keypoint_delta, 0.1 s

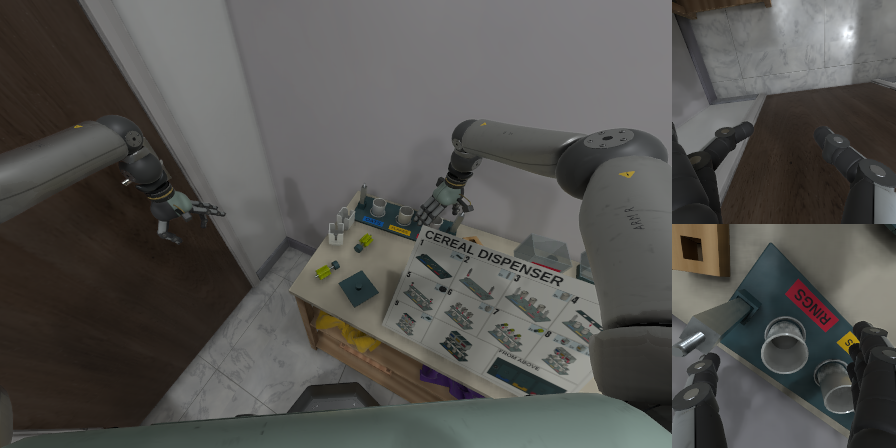R 362 574 544, 1 100 -1, -94 0 -35, 126, tips 0 -76 145, 23 74 147, 0 73 147, -23 74 147. L -450 534 443, 0 100 0, -63 0 -78, 60, tips 0 40 145, 23 -103 129, 0 -38 147, -23 -102 129. Base. Head -3 48. Camera 658, 0 75 66, 100 0 0

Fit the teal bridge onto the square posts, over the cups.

R523481472489500514510499488t500506500i500495500m500495500r500494500 L500500500497500496503500503t500500500i500501501m500500500r500500500 B500500500 E500499
